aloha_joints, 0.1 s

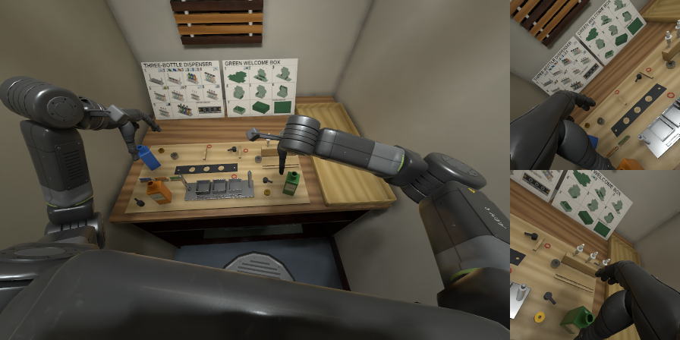R joints 69 24 -77 116 -143 98 -99, 436 -26 247, 0 0 -100, 100 0 0, 96, tips 15 -12 123, 21 106 124, 4 106 125, -13 107 122, -28 104 102. L joints 18 41 21 129 49 -113 13, 370 384 324, 0 0 -100, -100 0 0, 96, tips 15 12 123, 23 -106 124, 6 -106 125, -10 -39 70, -21 -39 61. Torso joints 370. Base. Camera 64 12 691, 56 8 -82, 15 -99 0
[0.320, 0.720, 0.371, 2.247, 0.860, -1.969, 0.219, 1.00, 0.015, 0.012, 0.123, 0.023, -0.106, 0.124, 0.006, -0.106, 0.125, -0.010, -0.039, 0.070, -0.021, -0.039, 0.061, 1.208, 0.419, -1.339, 2.017, -2.495, 1.713, -1.729, 1.00, 0.015, -0.012, 0.123, 0.021, 0.106, 0.124, 0.004, 0.106, 0.125, -0.013, 0.107, 0.122, -0.028, 0.104, 0.102, 0.370, 0.000, 0.000, 0.000]

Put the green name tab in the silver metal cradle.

[0.309, 0.717, 0.374, 2.243, 0.855, -1.958, 0.211, 0.95, 0.015, 0.005, 0.124, 0.023, -0.096, 0.125, 0.006, -0.099, 0.125, -0.010, -0.040, 0.066, -0.021, -0.039, 0.059, 1.208, 0.419, -1.340, 2.017, -2.495, 1.714, -1.729, 1.00, 0.015, -0.012, 0.123, 0.021, 0.106, 0.124, 0.004, 0.106, 0.125, -0.013, 0.107, 0.122, -0.028, 0.104, 0.102, 0.370, 0.000, 0.000, 0.000]
